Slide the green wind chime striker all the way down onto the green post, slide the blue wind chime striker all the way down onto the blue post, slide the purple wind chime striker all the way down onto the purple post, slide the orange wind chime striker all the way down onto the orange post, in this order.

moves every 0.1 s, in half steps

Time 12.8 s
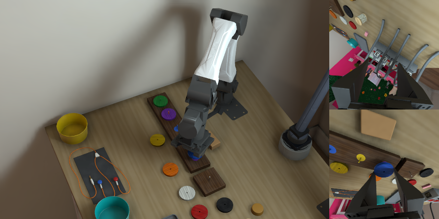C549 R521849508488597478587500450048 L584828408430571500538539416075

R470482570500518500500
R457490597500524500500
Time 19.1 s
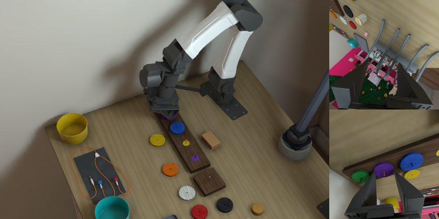C549 R500856552475596493529500404048 L584828408430571500538539416075

R496480501
R496466498
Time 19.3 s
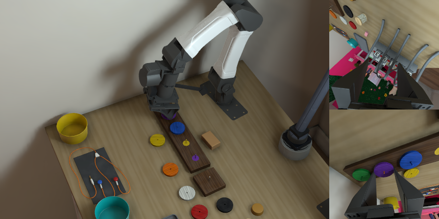C549 R500854552475597493529501404048 L584828408430571500538539416075

R497458497
R505460485499492501500
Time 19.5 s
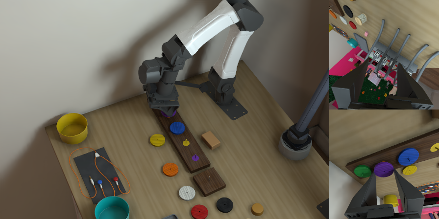C549 R500850552475597493529501404048 L584828408430571500538539416075

R513468468499480501500
R531480440500462500500
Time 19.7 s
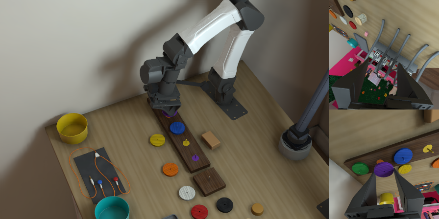C549 R502848548476597491537500407048 L584828408430571500538539416075

R543486417500450500500
R550494399500442500500
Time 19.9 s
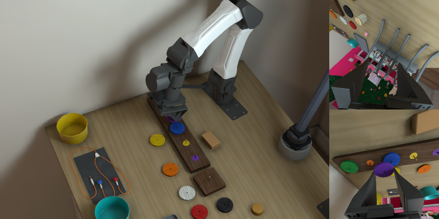C549 R506847540478597487552500415048 L584828408430571500538539416075

R552500395499440499500
R550502396499440499500
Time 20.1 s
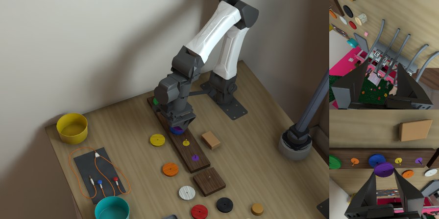C549 R511847530481597482568500426048 L584828408430571500539539416075

R547498399500440500500
R546496401500440500500
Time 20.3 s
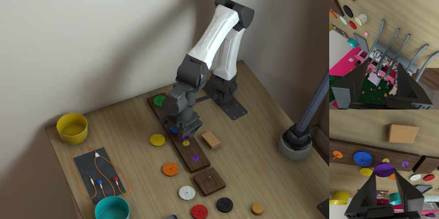C549 R515847521485597479580500440048 L584828408430571500539539416075

R545498405500444500500
R537502423499454499500
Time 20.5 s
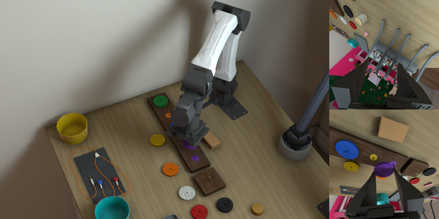C549 R519847512489597477589500455048 L584828408430571500538539416075

R527506444499466499500
R515508464499478499500
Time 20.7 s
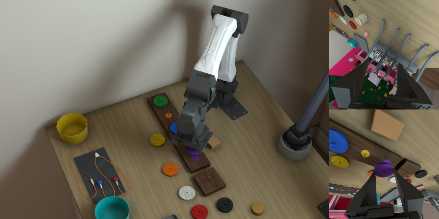C549 R521847508492597476593499464048 L584828408430571500539539416075

R508508479
R504510490500496500500
